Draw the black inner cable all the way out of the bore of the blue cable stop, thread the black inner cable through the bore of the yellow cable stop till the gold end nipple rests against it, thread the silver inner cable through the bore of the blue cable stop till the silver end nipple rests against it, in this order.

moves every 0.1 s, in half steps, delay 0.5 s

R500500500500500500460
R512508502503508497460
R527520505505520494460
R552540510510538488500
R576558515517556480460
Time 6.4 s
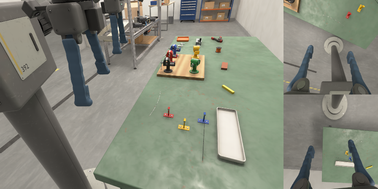C533 R467544325500600500507500600124e452501246 L473544401500600500493500400124e449489481

R597572519522570477460
R611580520529580475460
R618584521535584474463
R621586521539586475500
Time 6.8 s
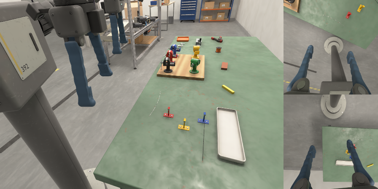C533 R470546326503600502515497599089e452503246 L473544401500600500493500400124e449489481

R621588521542586478500
R623588522546586479500
R621588521551584483500
R621586521555582484500
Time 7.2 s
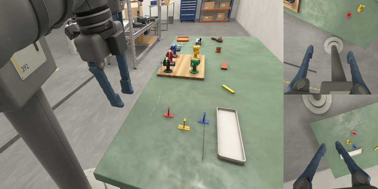C533 R484556328515598510546484587028e452511244 L473544401500600500493500400124e449489481

R621586521558578487500
R621586521562576489500
R620586522563572490500
R617586523565568492500
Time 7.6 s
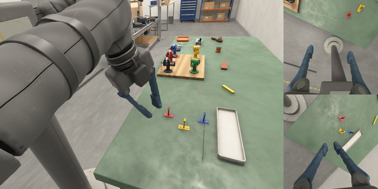C533 R503570332532593520576462553022e451524243 L473544401500600500493500400124e449489481

R606582524555554494500
R589576525541538495500
R570564525525522495500
R552552523
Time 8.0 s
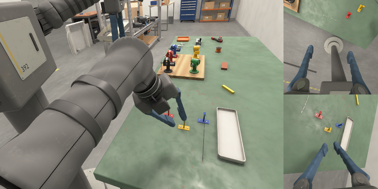C533 R524585335550581530586448498022e449542244 L473544401500600500493500400124e449489481

R535536517505506497500
hold
hold
hold
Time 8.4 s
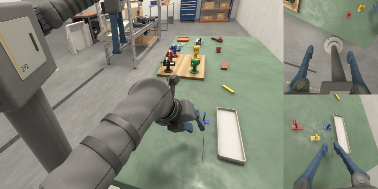C533 R539597339559572536580451465022e448555250 L473544401500600500493500400124e449489481

hold
R502502501
R506506505
R511514509
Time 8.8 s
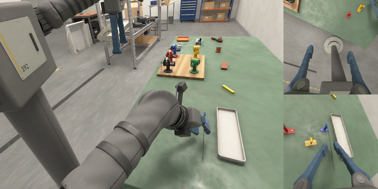C533 R543601341561570536579451462022e449559253 L473544401500600500493500400124e449489481

R517520511
R520524514
R520524514
R517520514
R514514509
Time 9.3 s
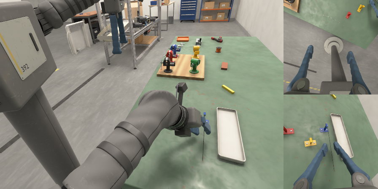C533 R543602341561570536578451462022e450559254 L473544401500600500493500400124e449489481

hold
hold
hold
hold
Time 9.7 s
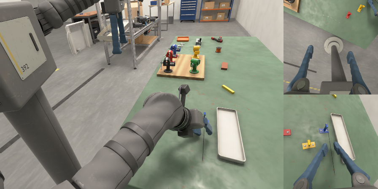C533 R546605343561570536579451462022e451561257 L473544401500600500494500400124e449489481

R500500500500500500478
hold
hold
hold
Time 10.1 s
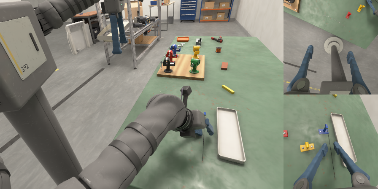C533 R548607344561570536578451462022e452562258 L473544401500600500493500400124e449489481

hold
hold
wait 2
R504498511496500502500
R508494525493500502500
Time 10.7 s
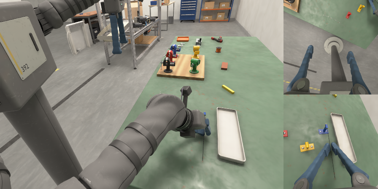C533 R548607344561570536578451462000e452562258 L473544401500600500493500400124e449489481

R514492543489500504500
R516490550486500504500
R516488550485500506500
R514490543486500504500
R510492529
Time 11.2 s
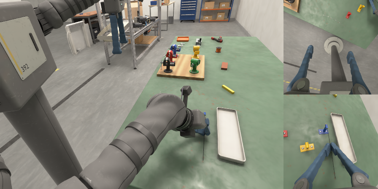C533 R548606345561571535579451463000e453562260 L473544401500600500493500400124e449489481

R504496517496500502528
hold
hold
R500500500
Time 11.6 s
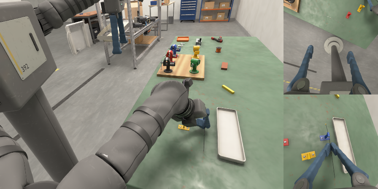C533 R550605352559574531580450466000e458560266 L473544401500600500493500400124e449489481

hold
hold
hold
hold
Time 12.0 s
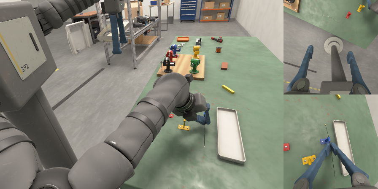C533 R551604355559576528580450467011e462559270 L473544401500600500493500400124e449489481

R506500518496500502500
R512500536490500502500
R518500560486500504500e545472567
R523498572483500504500e557452582
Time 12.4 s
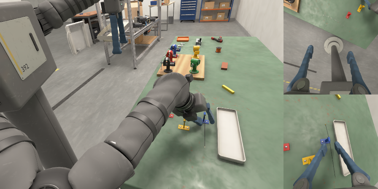C533 R551604355559576529580450467028e462559270 L473544401500600500493500400124e449489481

R522498571485500506500e557440582
R519496561486500504500e547442571
R512498539e530458549
R507498519
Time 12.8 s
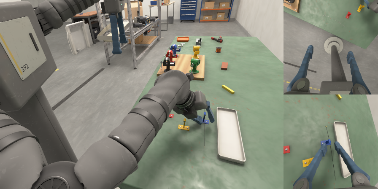C533 R553604359558577526581450469028e465557275 L473544401500600500494500400124e449489481

hold
hold
hold
R499500502500500500472
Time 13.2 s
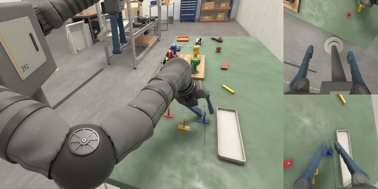C533 R555604368556580521582450473028e472551284 L473544401500600500494500400124e449489480

hold
hold
hold
hold
hold
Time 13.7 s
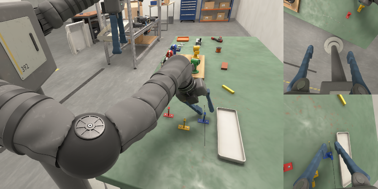C533 R556604370556581519582450473028e474548287 L473544401500600500493500400124e449489481

hold
hold
R504502514499500502500e507488516
R510504529496500502500e516474534
R517506554e525460563
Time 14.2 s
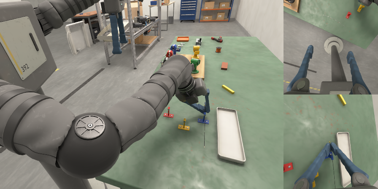C533 R556604370556581519582450473000e474548287 L473544401500600500493500400124e449489481

R523506569493500502500e526460584
R527506580493500502500
R529506587493500502500
R529508587493500502500e510478621
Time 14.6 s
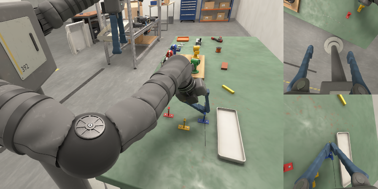C533 R556604370556581519582450473000e474548288 L473544401500600500493500400124e449489481

R526508584493500502500e505476622
R523504572493500502500
R518502557494500500500
R512502536
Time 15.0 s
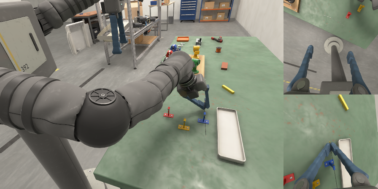C533 R560605381554582517583450475000e479542303 L473544401500600500493500400124e449489480

R507500519498500499516
hold
hold
hold
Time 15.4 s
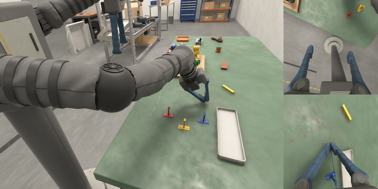C533 R564606392553584514584451477000e479539317 L473544401500600500494500400124e449489480

hold
hold
R496500486
R490498471
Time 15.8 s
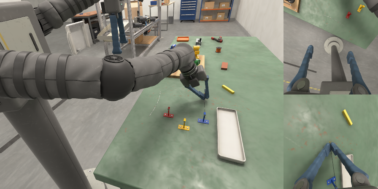C533 R565607397553584512584450477005e479538325 L473544401500600500493500400124e449489481

R483496449
R477496431497500500500
R472496416
R470496409
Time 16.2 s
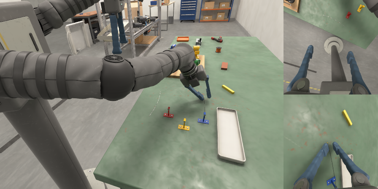C533 R565607397553584513584450477016e479539325 L473544401500600500493500400124e449489481

R471494407497500503500
R471496413
R475496427497500503500
R481498445
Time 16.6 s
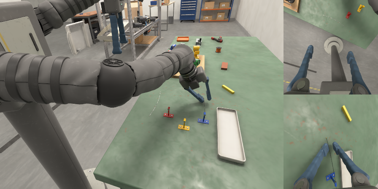C533 R563606389554584512584450478016e480537312 L473544401500600500493500400124e448489481

R488498464
R494498482
hold
hold
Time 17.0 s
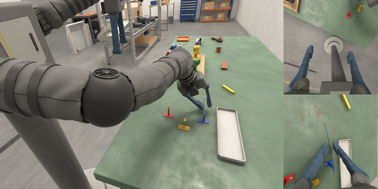C533 R558605375553584511584450478016e479536297 L473544401500600500493500400124e448489481

hold
R500500500500500500484
hold
hold
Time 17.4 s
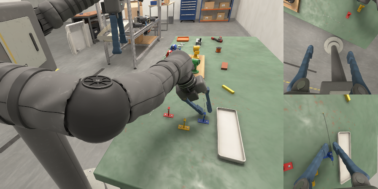C533 R556605370553584511584450479016e478535293 L473544401500600500493500400124e449489481

hold
R500500503
R506500515504500498500
R511498533507500498500
R516496553511500496500
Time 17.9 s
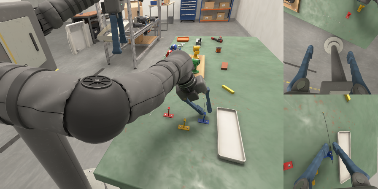C533 R556605370553584511584450479000e478535293 L473544401500600500493500400124e449489481

R514494564515500494500
R487496559515500494500
R452496548512500495500
R420498532510500498500
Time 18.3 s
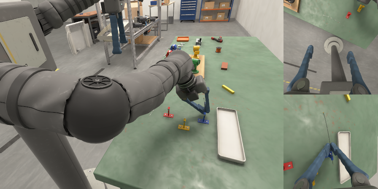C533 R556605370553584511584450479000e478535293 L473544401500600500493500400124e449489481

R405498514507500498500
R414498487
R431500460504500498500
R454500446
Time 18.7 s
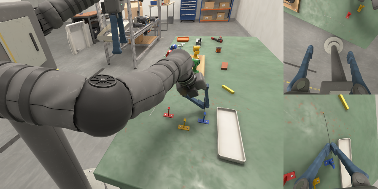C533 R557604380555582517583450475000e479538297 L473544401500600500493500400124e449489481

R470502446
R483500462
hold
R496500492499500502500
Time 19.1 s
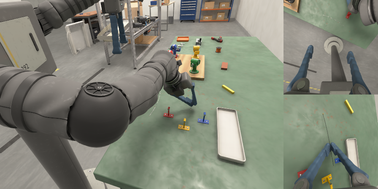C533 R544604382556580520582450473000e477538290 L473544401500600500493500400124e448489481

hold
hold
hold
hold
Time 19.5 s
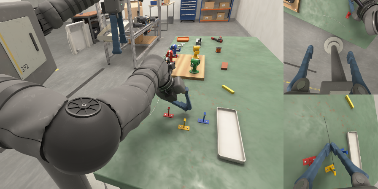C533 R539604374557580521582449472000e475538282 L473544401500600500493500400124e449489481

hold
hold
R500500500504498495500
R503500500508494491500
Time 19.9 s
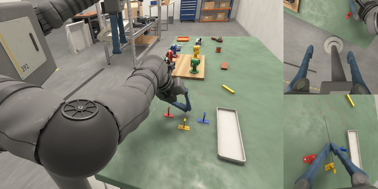C533 R539604373556580521582450473000e475538282 L473544401500600500493500400124e449489481

R501502498510492485500
R501502498513492482500
R498500499511492483500e486512470
R498500496510494488500e492492475
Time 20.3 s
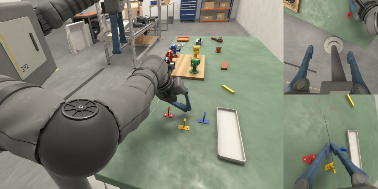C533 R539604373556580521582450473000e475538282 L473544401500600500493500400124e449489481

Re497482485
hold
hold
hold
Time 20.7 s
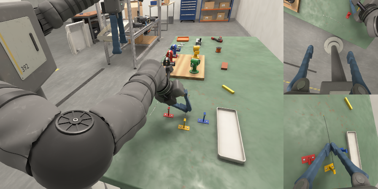C533 R539604373561575527579445473000e472541277 L473544401500600500493500400124e449489481

hold
hold
R500498497497500500500
R500498497497502500500
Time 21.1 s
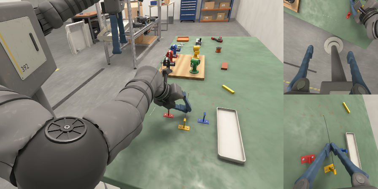C533 R539604373563571530577443473000e472539276 L473544401500600500493500400124e449489481

hold
R500500500497502500500
hold
hold
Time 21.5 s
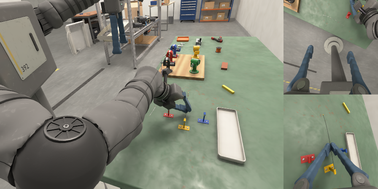C533 R539604373563571531577443473000e472539275 L473544401500600500493500400124e449489481

hold
hold
R498500499
R497502497
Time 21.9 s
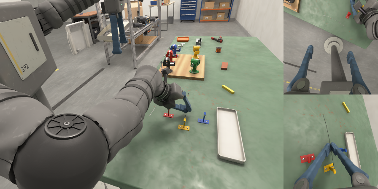C533 R539604373564572529577442473000e472538276 L473544401500600500493500400124e449489481

R497502495
R495502493
R496500492
R498500493
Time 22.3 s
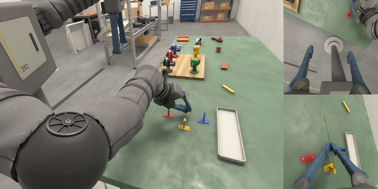C533 R539604373564572528577442473000e473538276 L473544401500600500493500400124e449489481

R500500494
hold
hold
hold
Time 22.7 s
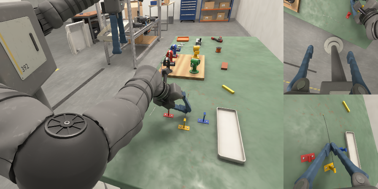C533 R538604372564572528577442473000e472538275 L473544401500600500493500400124e449489481

R495500488500500503500
R492500475502500504500
R487500463504500508500
R485500459504500508500
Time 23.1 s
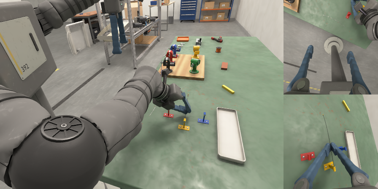C533 R538604371564572528577442473000e472538275 L473544401500600500493500400124e449489481

R485500459504500508500
R487500463504500508500
R491500474
R494500485500500503528
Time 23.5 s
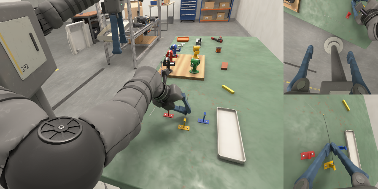C533 R537604369563572529578443473000e471538272 L473544401500600500493500400124e449489481

hold
hold
hold
hold
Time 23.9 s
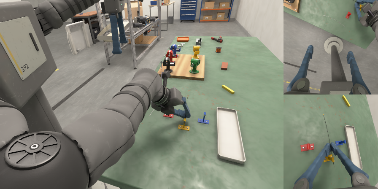C533 R535604363560574530580447472000e468537267 L473544401500600500493500400124e448489481

hold
hold
hold
R494498485497500503500
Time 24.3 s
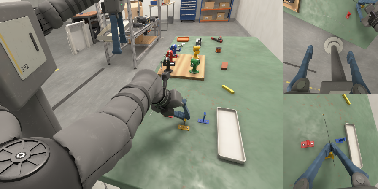C533 R534604362559575530581448472005e467537265 L473544401500600500493500400124e449489481

R489496467494500508500
R481494445488502511500
R476492433487504512500
R475492434485504511500
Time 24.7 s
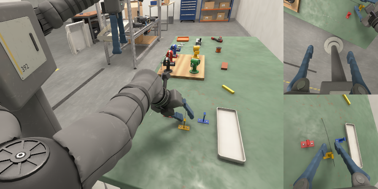C533 R534604362559575530581448472028e467537265 L473544401500600500493500400124e449489481

R478494442488504511500
R486496464
R493498481
R496500492497500503500
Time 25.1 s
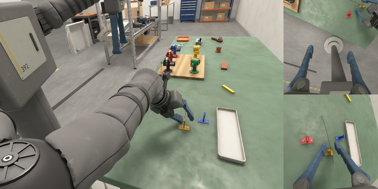C533 R533603356556578527582450473028e466534262 L473544401500600500493500400124e449489481

hold
hold
hold
hold
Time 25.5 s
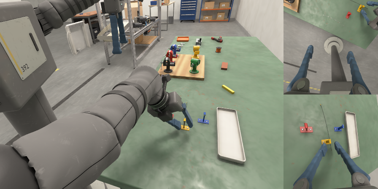C533 R530602349553582522584452474028e464531259 L473544401500600500493500400124e449489481

R502500501500500500472
hold
hold
hold
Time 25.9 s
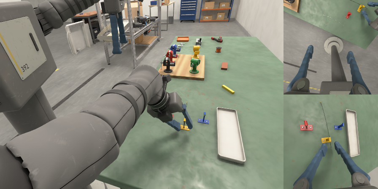C533 R529602347552583521585453475028e464531258 L473544401500600500493500400124e449489481

hold
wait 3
R496500489501500498500
R491500474504500498500
R483502449508500496500
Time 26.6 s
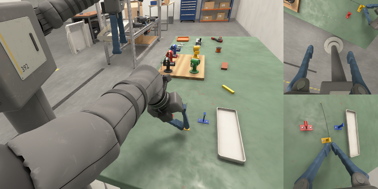C533 R529602348552583521585453475000e464531258 L473544401500600500493500400124e449489481

R475504424511500496500e434502420
R469508400515500494500e411502404
R465510389517500496500
R462512384518500494500
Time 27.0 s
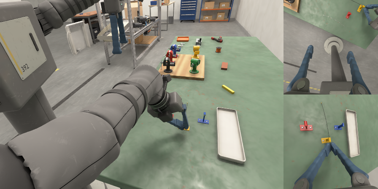C533 R529602347552583521585453474000e463531257 L473544401500600500493500400124e448489481

R463512385517500496500
R466512395514500496500
R472510416511500496500
R479506441508500496500
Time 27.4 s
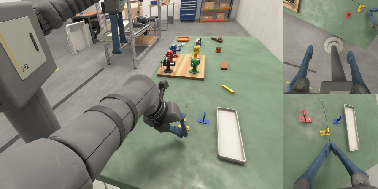C533 R525603335554580526583453472000e451531244 L473544401500600500493500400124e448489481

R489504467
hold
hold
hold
